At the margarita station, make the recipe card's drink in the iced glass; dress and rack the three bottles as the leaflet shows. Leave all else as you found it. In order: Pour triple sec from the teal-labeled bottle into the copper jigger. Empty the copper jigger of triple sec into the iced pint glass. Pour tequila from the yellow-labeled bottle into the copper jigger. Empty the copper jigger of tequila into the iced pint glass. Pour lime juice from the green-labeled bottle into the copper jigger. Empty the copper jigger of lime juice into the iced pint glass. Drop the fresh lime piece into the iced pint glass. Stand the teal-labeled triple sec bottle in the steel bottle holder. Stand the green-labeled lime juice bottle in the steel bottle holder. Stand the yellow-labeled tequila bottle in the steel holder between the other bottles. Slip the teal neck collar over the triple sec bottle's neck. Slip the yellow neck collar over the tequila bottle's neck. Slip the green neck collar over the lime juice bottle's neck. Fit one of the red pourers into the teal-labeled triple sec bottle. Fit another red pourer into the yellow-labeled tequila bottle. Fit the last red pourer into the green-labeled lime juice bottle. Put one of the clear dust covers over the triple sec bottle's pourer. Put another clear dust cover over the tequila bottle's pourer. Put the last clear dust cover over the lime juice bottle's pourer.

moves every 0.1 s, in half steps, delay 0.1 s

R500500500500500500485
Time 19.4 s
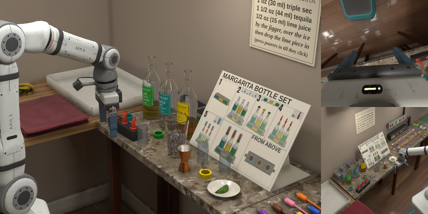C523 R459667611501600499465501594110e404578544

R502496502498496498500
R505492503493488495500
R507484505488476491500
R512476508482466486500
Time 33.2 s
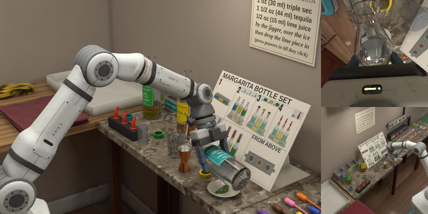C523 R544693595525590464583499556077e457603573

hold
R498496500
hold
hold
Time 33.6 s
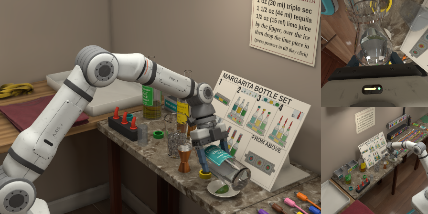C523 R544693595525590464583500556077e458603573

hold
hold
hold
hold
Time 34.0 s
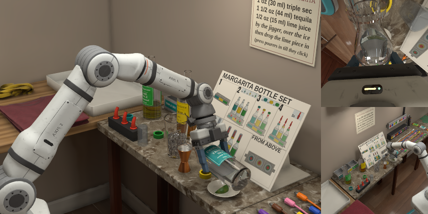C523 R544693595525590464583500556077e458603573

hold
hold
R498492498497500497500
R498490498495500495500
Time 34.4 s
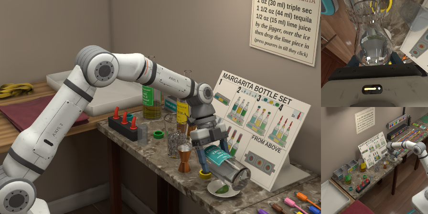C523 R544693595525590464583500556077e458603573

R496488499493500495500
R495488497493500495500
R497488497493500495500
R497488497493500495500
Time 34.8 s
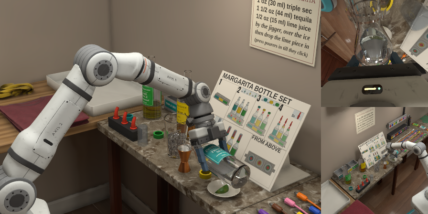C523 R544692595527588460583500556077e457603574

R498488498493500495500
R498488498493500495500
R498488500
hold
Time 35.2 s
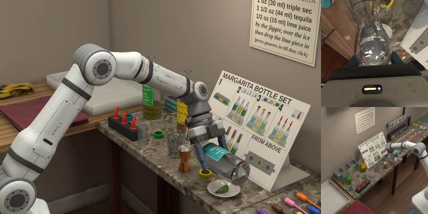C523 R544690595529585456583500556077e456602574

hold
hold
hold
hold
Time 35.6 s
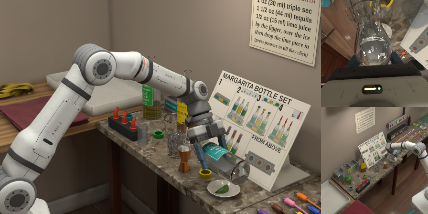C523 R544690595529585456583500556077e456602575

R498494498498500498500
R498492498497500497500
R498492500
hold
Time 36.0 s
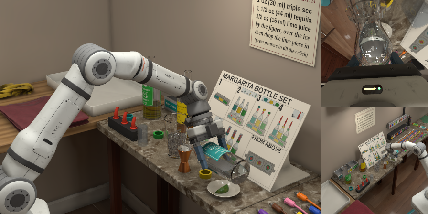C523 R544690595530584456583500556077e455602575

hold
hold
hold
hold
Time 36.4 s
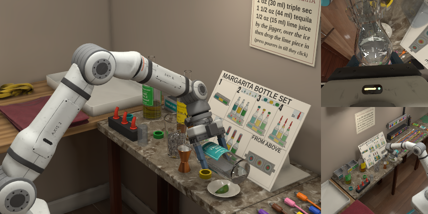C523 R544690595530584456583500556077e455602575

hold
R498492500498500498500
hold
R500492500498500498500
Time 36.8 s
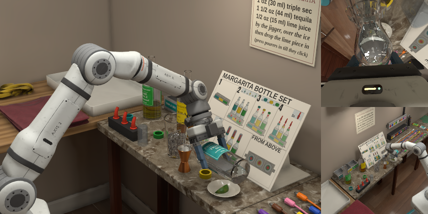C523 R544690595530584455583500556077e455602575

R500494498498500498500
hold
R498494500
hold
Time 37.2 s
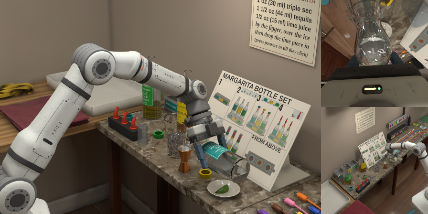C523 R544689595531584455583500556077e455602575

hold
hold
hold
hold
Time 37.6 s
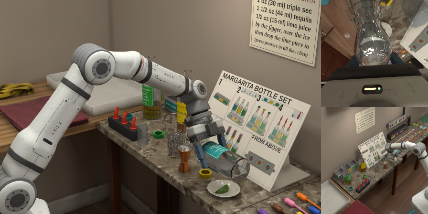C523 R544689595531584455583500556077e455602575

hold
hold
hold
hold
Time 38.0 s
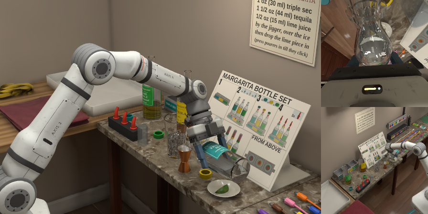C523 R544689595531584455583500556077e455602575

hold
hold
R498494500498500498500
hold
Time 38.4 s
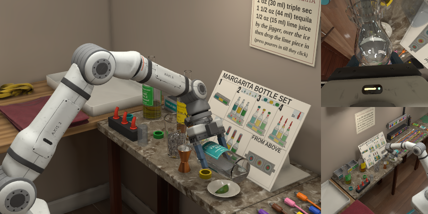C523 R544689595531583454583500556077e455602575

R498494500
hold
hold
hold
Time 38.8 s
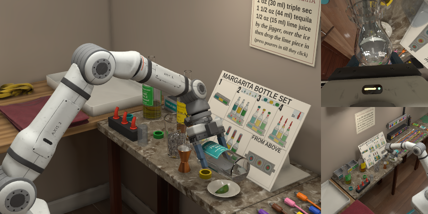C523 R544689595531583454583500556077e455602575

hold
hold
hold
hold
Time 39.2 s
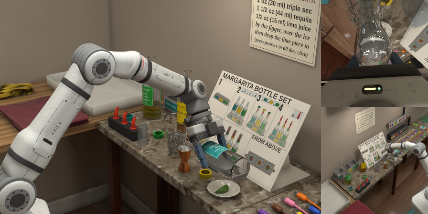C523 R544689595531583454583500556077e455602575

hold
hold
hold
hold
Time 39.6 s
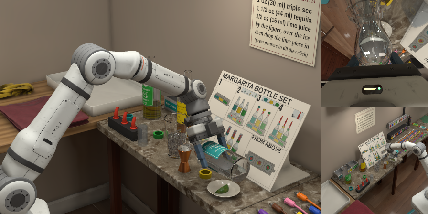C523 R544689595531583454583500556077e455602575

hold
hold
hold
hold
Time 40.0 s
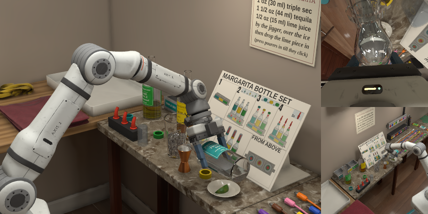C523 R544689595531583454583500556077e455602575

hold
hold
hold
hold
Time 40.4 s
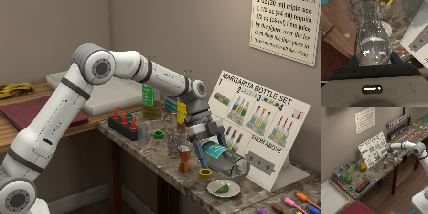C523 R544689595531583454583500556077e455602575

hold
hold
hold
hold
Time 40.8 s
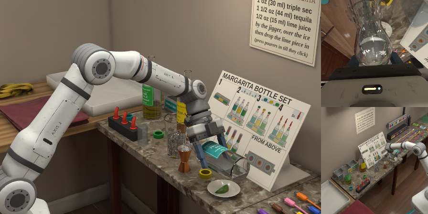C523 R544689595531583454583500556077e455602575

hold
hold
hold
hold
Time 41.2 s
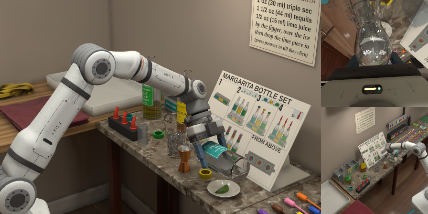C523 R544689595531583454583500556077e455602575

hold
hold
R500498500500500500500
hold
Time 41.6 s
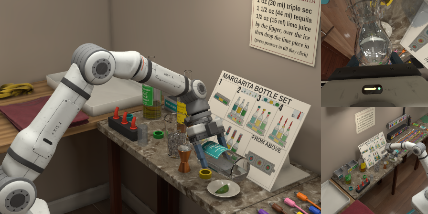C523 R544689595531583454583500556077e455602575

hold
hold
hold
hold
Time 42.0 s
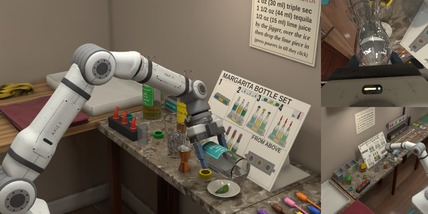C523 R544689595531583454583500556077e455602575

hold
hold
hold
hold
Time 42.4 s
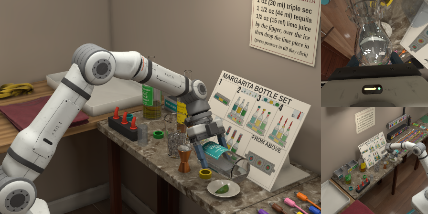C523 R544689595531583454583500556077e455602575

hold
hold
hold
hold
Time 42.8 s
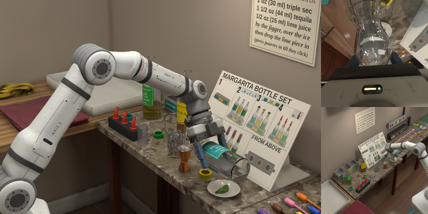C523 R544689595531583454583500556077e455602575

hold
hold
hold
hold
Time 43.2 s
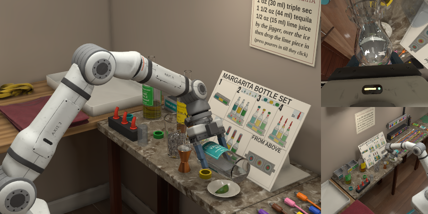C523 R544689595531583454583500556077e455602575

R498494500
R498492500498500498500
hold
hold
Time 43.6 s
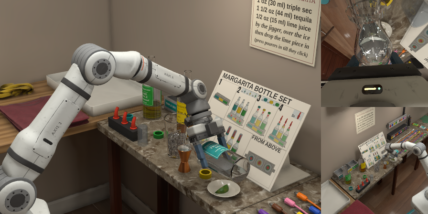C523 R544689595531583454583500556077e455602575

hold
hold
hold
hold
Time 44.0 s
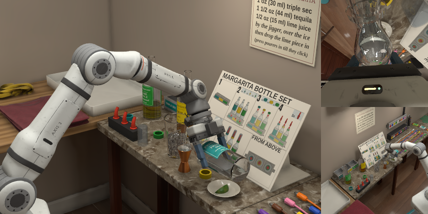C523 R544689595531583454583500556077e455602575

hold
hold
hold
hold
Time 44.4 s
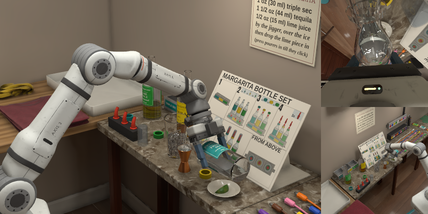C523 R544689595531583454583500556077e455602575

hold
hold
R498504498505500503500
R498514500512500506500
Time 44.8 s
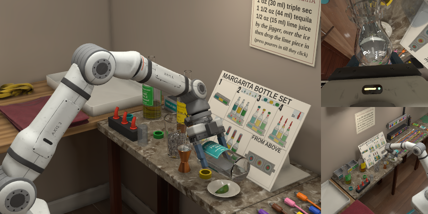C523 R544689595531583454583500556077e455602575

R500520500514500509500
R498520502514500509500
R498512500510500506500
hold
